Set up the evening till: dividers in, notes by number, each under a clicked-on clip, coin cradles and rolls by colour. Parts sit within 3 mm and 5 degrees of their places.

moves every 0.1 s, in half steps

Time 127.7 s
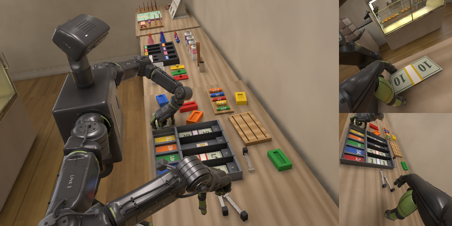C532 R510666394500600500552500585077t515501624i524592626m506593625r490541566l478539559e435620335 L468707554495597522598501518078t515500625i524407626m506407625r490459566l478461559e446643594

L492498507489500498500
L492496507488500496500
L493496509488498496500
L494498508488498496500
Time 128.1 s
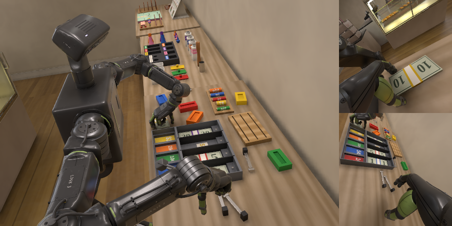C532 R510666394500600500552500585077t515501624i524592626m506593625r490541566l478539559e435620335 L467707555497599513598500518078t515500625i524407626m506407625r490459566l478461559e441641596

L493498509489500498500
L492496507489500498500
L494496508486498497500
L494498508488498496500
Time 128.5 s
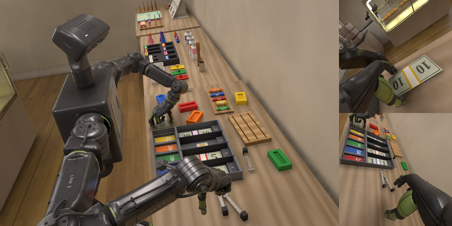C532 R510666394500600500552500585077t515501624i524592626m506593625r490541566l478539559e435620335 L466707557499600504598500519078t515500625i524407626m506407625r490459566l478461559e436638598

L496508506493500498500
L497514503
L498510501498500501500
hold
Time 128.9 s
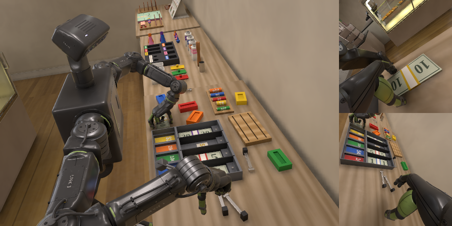C532 R510666394500600500552500585077t515501624i524592626m506593625r490541566l478539559e435620335 L465708557500600500598500519078t515500625i524407626m506407625r490459566l478461559e435638599

hold
Lt500496500i500504500m500506501
hold
Li500504500
Lt500496500i500504500m500505500
Lt500496500i500504500m500505500
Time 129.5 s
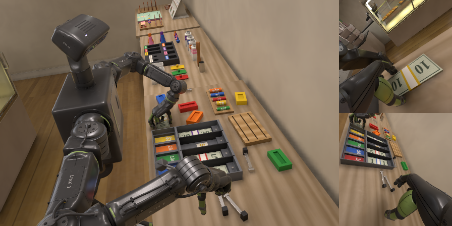C532 R510666394500600500552500585077t515501624i524592626m506593625r490541566l478539559e435620335 L465708557499600500598501519071t515497624i524412626m506409625r490459566l478461559e435638599

Lt500496500i500504500m500505500
Lt500495500i500504500m500505500
Lt500495500i500504500m500505500
Lt500495500i500505500m500505500
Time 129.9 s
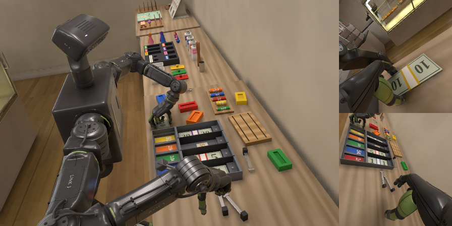C532 R510666394500600500552500585077t515501624i524592626m506593625r490541566l478539559e435620335 L465708557500600500598500519065t515495624i524415626m506414625r490459566l478461559e435638599

Lt500499500i500499500m500505500
Li500499500m500505500
Lm500505500
Lt500489500i500505500m500504500r500500499
Lt501470497i499515499m500513498r500500497l501500498
Lt503452489i498524497m500521495
Lt504449485i498525495m499524493r500500497l501500497
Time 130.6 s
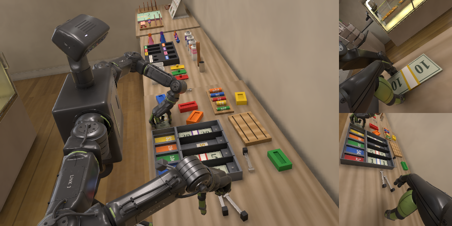C532 R510666394500600500552500585077t515501624i524592626m506593625r490541566l478539559e435620335 L465708557500600500598500519060t515492625i524417626m506417625r490459564l479461558e435638599

L498504501t504449485i498527495m499525493r500500497
Lr500500497l500500498
Lr500500497l500500498
Lt505449484r500500497l500500498
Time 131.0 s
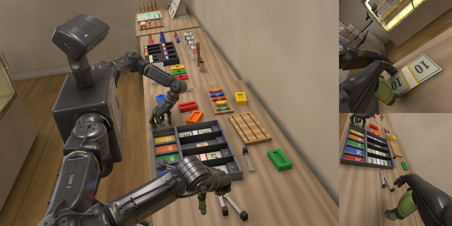C532 R510666394500600500552500585077t515501624i524592626m506593625r490541566l478539559e435620335 L465708557500600500598500519059t515491625i524417626m506417625r490460561l479460556e435638599

hold
Lr500499497l500499498
L498500501
L498496501
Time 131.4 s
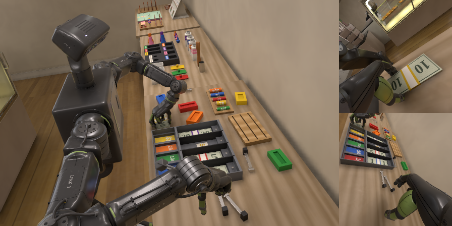C532 R510666394500600500552500585077t515501624i524592626m506593625r490541566l478539559e435620335 L465708557500600500598500519059t515491625i524417626m506417625r490459557l479460553e435638599

L498488501r499499498l500499498
L498482501
L498478501
L498474501
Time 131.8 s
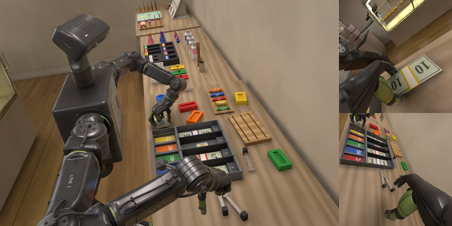C532 R510666394500600500552500585077t515501624i524592626m506593625r490541566l478539559e435620335 L465705557500600500598500519059t515491625i524417626m506417625r490458556l478459551e434637599

L500468500
L500462500
L498458501
L498458501
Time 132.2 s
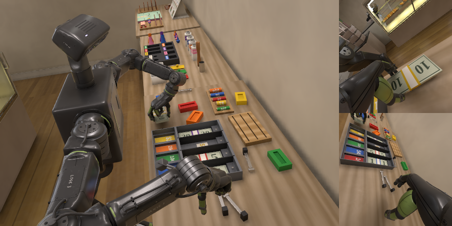C532 R510666394500600500552500585077t515501624i524592626m506593625r490541566l478539559e435620335 L465697557500600500598500519059t515491625i524417626m506417625r490458556l478459551e433635600

L498462501
L498466501
L498474501
L500484500
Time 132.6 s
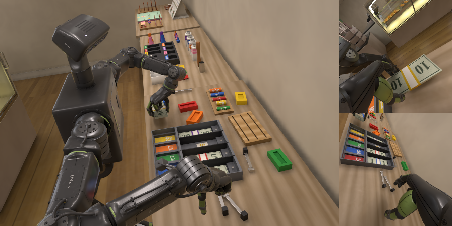C532 R510666394500600500552500585077t515501624i524592626m506593625r490541566l478539559e435620335 L465690557500600500598500519059t515491625i524417626m506417625r490458556l478459551e432633600

hold
hold
hold
L504496494500496500500
L510494486497488499500
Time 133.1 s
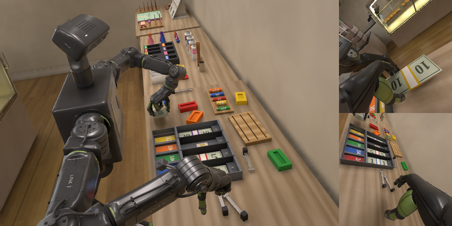C532 R510666394500600500552500585077t515501624i524592626m506593625r490541566l478539559e435620335 L466690556500600500598500521059t515491625i524417626m506417625r490458556l478459551e433633600

L522492477495480498500
L530492470493474498500
L534492464492470496500e520498495
L537490461492466496500
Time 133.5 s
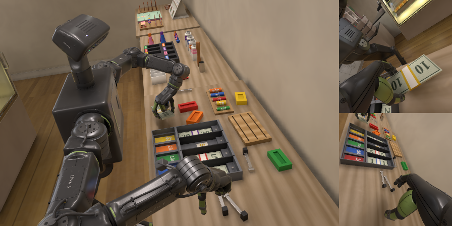C532 R510666394500600500552500585077t515501624i524592626m506593625r490541566l478539559e435620335 L473689549503600495591500541059t515491625i524417626m506417625r490458556l478459551e436633600

L539490461492464496500
L539490461492466494500
L536490459492466494500
L536490459494464494500
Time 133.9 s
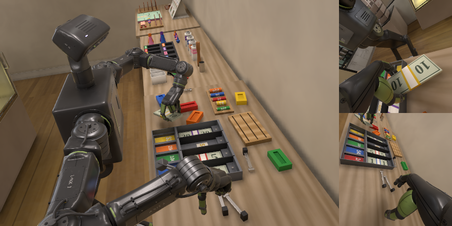C532 R510666394500600500552500585077t515501624i524592626m506593625r490541566l478539559e435620335 L482687540508599490577500563059t515491625i524417626m506417625r490458556l478459551e439634598

L536490459494464494500
L536488459493466492500
L537488461493466492500
L536490459495466491500
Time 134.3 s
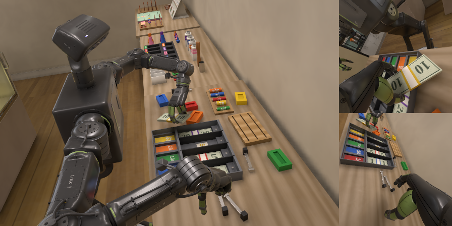C532 R510666394500600500552500585077t515501624i524592626m506593625r490541566l478539559e435620335 L491685532516598489558500582059t515491625i524417626m506417625r490458556l478459551e441635598

L536490459495466491500
L536490459495466491500
L536490459495466493500
L536490459497466491500e515496495
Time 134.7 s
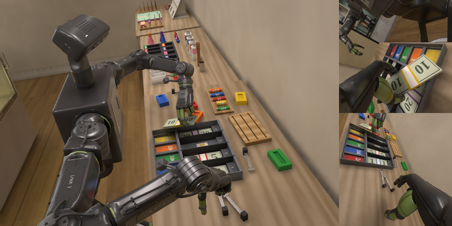C532 R510666394500600500552500585077t515501624i524592626m506593625r490541566l478539559e435620335 L500683522524597491535500594059t515491625i524417626m506417625r490458556l478459551e444636596

L536488457497464491500
L534488458497466491500
L536490457499466490500
L536490459499466490500
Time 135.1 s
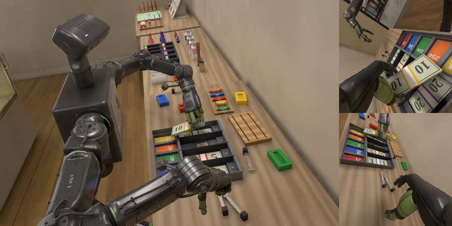C532 R510666394500600500552500585077t515501624i524592626m506593625r490541566l478539559e435620335 L508682514531595496513500599059t515491625i524417626m506417625r490458556l478459551e449636594

L533490461499468492500
L528490466500470494500
L522492473500478494500
L513494483501486496500
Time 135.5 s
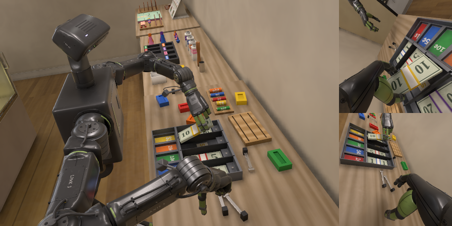C532 R511666394500600500552500585077t515501624i524592626m506593625r490541566l478539559e435620335 L515680507537593503491500600059t515491625i524417626m506417625r490458556l478459551e455637591

L504496492501492497500
hold
hold
L499498503
hold
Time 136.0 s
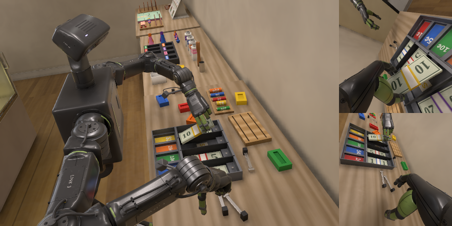C532 R510666394500600500552500585077t515501624i524592626m506593625r490541566l478539559e434620335 L516680506538593505488499599059t515491625i524417626m506417625r490458556l478459551e456638590

L498498501498500501500
hold
hold
hold
hold
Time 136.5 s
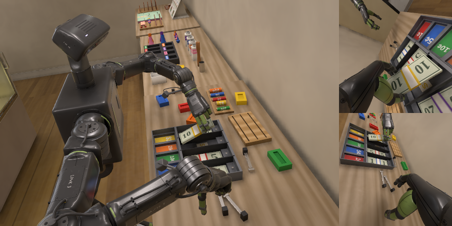C532 R510666394500600500552500585077t515501624i524592626m506593625r490541566l478539559e435620335 L516680506537593505488500599059t515491625i524417626m506417625r490458556l478459551e456638590

L499510503501502502500
L498522501
L497536499501502504500
L498544501501502504500
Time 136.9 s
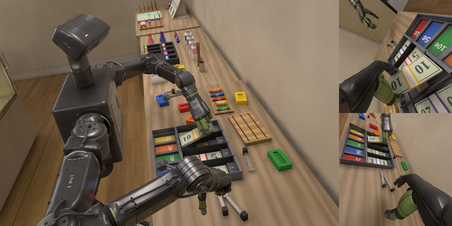C532 R510666394500600500552500585077t515501624i524592626m506593625r490541566l478539559e435620335 L516686506535593505489499599059t515491625i524417626m506417625r490458556l478459551e457640589

L498546501
L496542501
L496532501
L498522501t503461491i498521497m500519496r500499500
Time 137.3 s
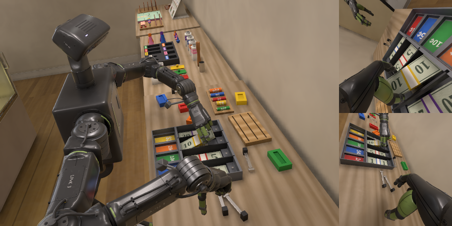C532 R510666394500600500552500585077t515501624i524592626m506593625r490541566l478539559e435620335 L516695506535594505489499599059t515491625i524417626m506417625r490458556l478459551e456644589

L498512501t501486499i499507500m500507499
Lt500501500i500499500m500499500r500501500
Lt500503500i500497500m500497500r500501500
Lt500504500i500495500m500495500
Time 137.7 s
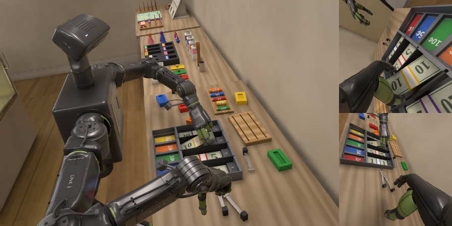C532 R510666394500600500552500585077t515501624i524592626m506593625r490541566l478539559e435620335 L516696506535594505489499599064t515494625i524415626m506415625r490459556l478459551e456645588

Lt500511499i500487500m500487500r500500503l500500503
Lt500507499i500490500m500490500r500501504l500501503
Lt500503500i500498500m500497500r500501507l501502506
Lt500498500l500501504
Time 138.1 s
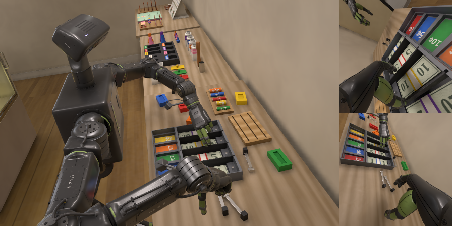C532 R510666394500600500552500585077t515501624i524592626m506593625r490541566l478539559e435620335 L516696506535594505489499599081t515502624i524406626m506406625r490460562l478460556e456645588

Lt500497500r500500503l500500503
Lt500498500r500500502l500500502
Lr500500502
Lr500500502
L498496501r500500502l501500501
L498484501
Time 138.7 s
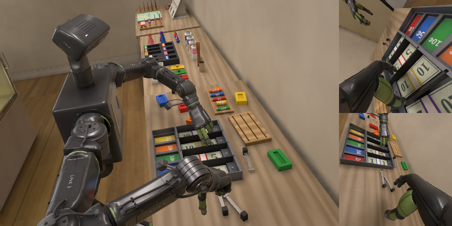C532 R510666394500600500552500585077t515501624i524592626m506593625r490541566l478539559e435620335 L516696506535594505489499599077t515499624i524408626m506407625r490460565l478460559e456644588

L498470501e506480504
L499454503
L499442503
L499448503
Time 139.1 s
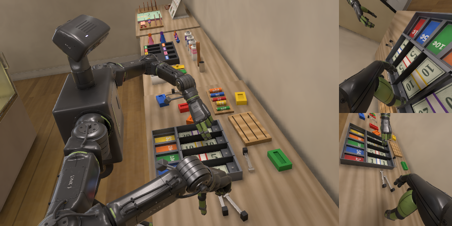C532 R510666394500600500552500585077t515501624i524592626m506593625r490541566l478539559e435620335 L516687506535594505489499599077t515499624i524408626m506407625r490460566l479460559e457640589

L497462503
L497478503
L498492501
hold
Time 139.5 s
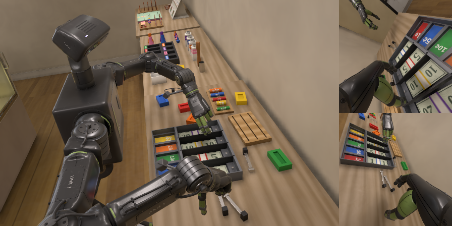C532 R510666394500600500552500585077t515501624i524592626m506593625r490541566l478539559e435620335 L516682506535594505489499599077t515499624i524408626m506407625r490460566l479460559e457638589

hold
hold
Lt500501501i499498500m500506499
Lt500505501i497493500m499526491
Lt500509500i494489499m499541473
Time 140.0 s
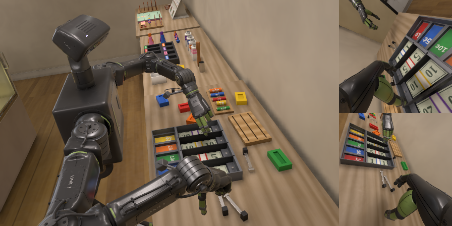C532 R510666394500600500552500585077t515501624i524592626m506593625r490541566l478539559e435620335 L516682506535594505489499599074t515503625i522402626m506424620r490460566l479460559e458638589

Lt500511498i493490498m500539458
Li497494498m499523462
Lm500509480
Li498499499m501502493
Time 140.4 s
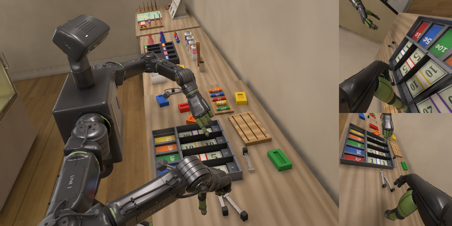C532 R510666394500600500552500585077t515501624i524592626m506593625r490541566l478539559e435620335 L516682506535594505489499599070t515512623i517397625m505456579r490460566l479460559e458638589

Li498498499m501501495
hold
hold
hold
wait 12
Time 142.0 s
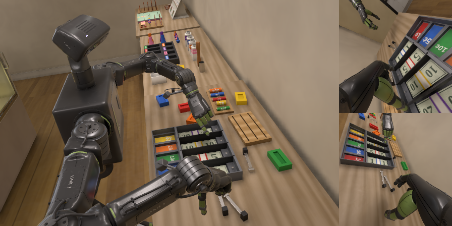C532 R510666394500600500552500585077t515501624i524592626m506593625r490541566l478539559e435620335 L516682506535594505489499599070t515512623i515397625m506457575r490460566l479460559e458638589

L495498510500496500500t500488502i499507501
L492500520499488503500t500484502i499512501
L491500533499478503500t500485501i500511500
L488500543499472503500t500490500
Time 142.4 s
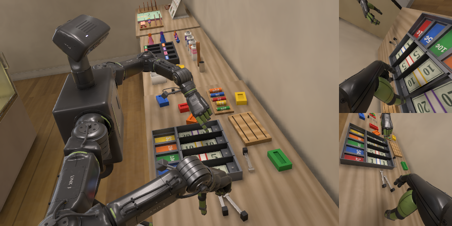C532 R510666394500600500552500585077t515501624i524592626m506593625r490541566l478539559e435620335 L515682509533594507481499598050t515498625i515409626m506457575r490460566l479460559e454637591

L486500550499468503500t500491499i500507499
L485502554499464504500t500489500i500511500
L483502555499462504500t500489500i500512500
L485502554498462505500t500489500i500512500
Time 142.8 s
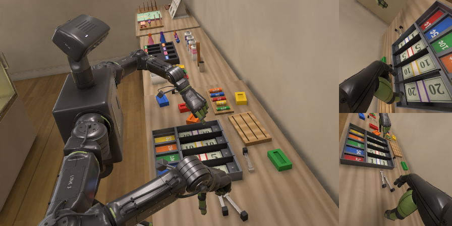C532 R510666394500600500552500585077t515501624i524592626m506593625r490541566l478539559e435620335 L511683522527595515453499588030t515484625i515422625m506457575r490460566l479460559e445636596

L485502554497464503500t500491500i500512500
L485502554499464503500t500492500i500505500
L485502554499464503500t500498500i500505500
L483502555497462503500i500501500
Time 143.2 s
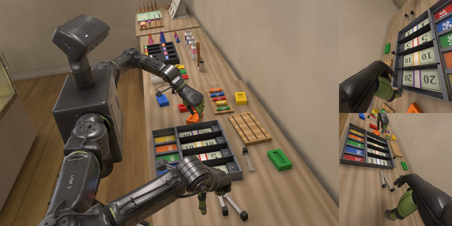C532 R510666394500600500552500585077t515501624i524592626m506593625r490541566l478539559e435620335 L508684534519596520430499572018t515477625i515430626m506457575r490460566l479460559e435634600

L484502557497462503500t501492498i501512498m500500499r500500499
L486502556497464503500t500499500i500502500r501500500
L485502554497464503500t501488497i501511497m500500498r500500499l500500499
L485502554497464503500t499502501i499495501m500500501r500500501l500501501
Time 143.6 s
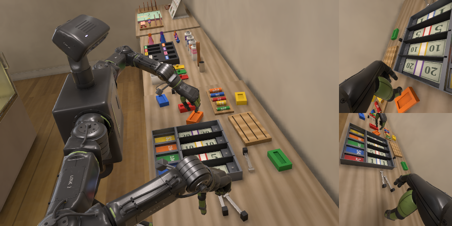C532 R510666394500600500552500585077t515501624i524592626m506593625r490541566l478539559e435620335 L505684545513597521415499552011t515472624i516436625m507457573r491460566l479460559e426631602

L485504554496464501500
L486502556498462501500
L486502556498462501500
L486502556496464501500t500501500
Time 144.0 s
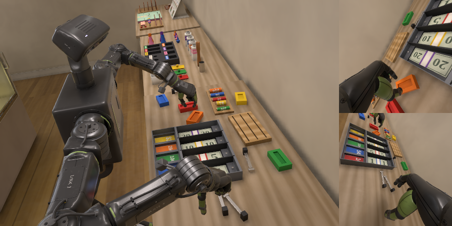C532 R510666394500600500552500585077t515501624i524592626m506593625r490541566l478539559e435620335 L502685558505598521403500523015t515474625i515432626m507457575r490460567l479461560e419627603

L486502556496464501500
L485502554496464501500
L486502556496462501500
L486502556496462499500
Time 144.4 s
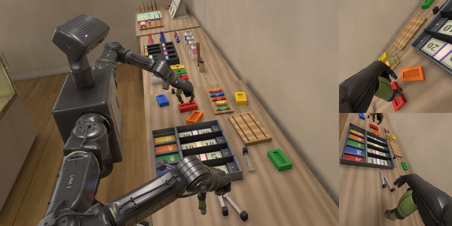C532 R510666394500600500552500585077t515501624i524592626m506593625r490541566l478539559e435620335 L499686570498598518400499495015t515475625i515432626m507457575r490460567l479461560e413624603

L486502556497464499500
L484502557497464499500
L483502555496464499500
L484502557496462499500
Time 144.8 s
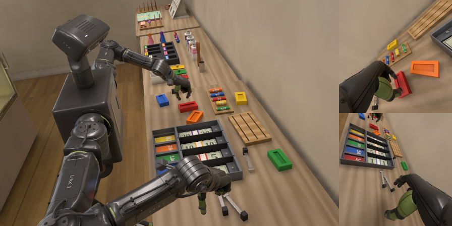C532 R510666394500600500552500585077t515501624i524592626m506593625r490541566l478539559e435620335 L495687582495599514405500468015t515475625i515432626m507457575r490460567l479461560e409621602

L486502556497462499500
L486502556497464499500
L485504554497464499500
L483502555497464499500
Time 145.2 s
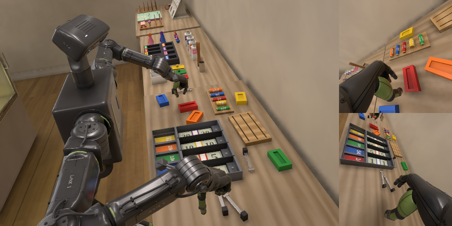C532 R510666394500600500552500585077t515501624i524592626m506593625r490541566l478539559e435620335 L492688594493599510418500443015t515475625i515432626m507457575r490460567l479461560e406619602

L484502557497462499500
L486502556497464497500
L485502554499464496500
L483502555499462496500
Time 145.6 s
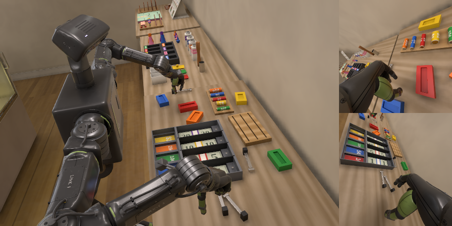C532 R510666395500600500552500585077t515501624i524592626m506593625r490541566l478539559e435620335 L489688606493600506437500423015t515475625i515432626m507457575r490460567l479461560e405618602

L483502555499462496500
L483502555499464496500
L485502554499464496500
L485502554499464498500
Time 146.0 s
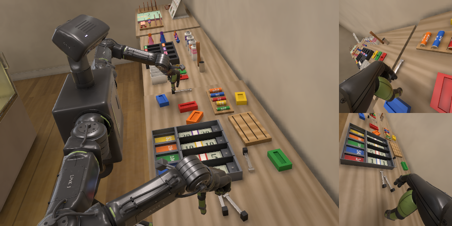C532 R510666395500600500552500585077t515501624i524592626m506593625r490541566l478539559e435620335 L486689617495600503457500409015t515475625i515432626m507457575r490460567l479461560e405618602

L485502554499464498500
L483502555499464496500
L483502555501462496500
L485502554501462496500
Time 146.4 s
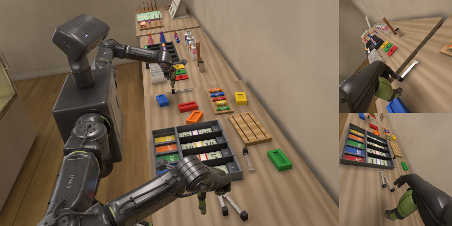C532 R510666395500600500552500585077t515501624i524592626m506593625r490541566l478539559e435620335 L482690629497600500485500401015t515475625i515432626m507457575r490460567l479461560e406620602

L486502550501466496500
L486500545501470497500
L489500534501476497500
L493500522501484497500
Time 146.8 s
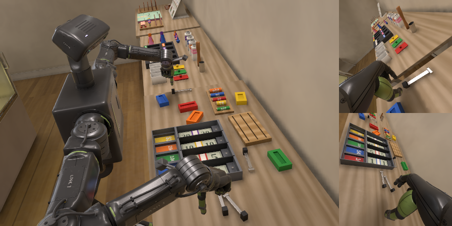C532 R510666395500600500552500585077t515501624i524592626m506593625r490541566l478539559e435620335 L480691639500600500509500400015t515475625i515432626m507457575r490460567l479461560e409621602

L495498510
L499498503500498500500
hold
hold
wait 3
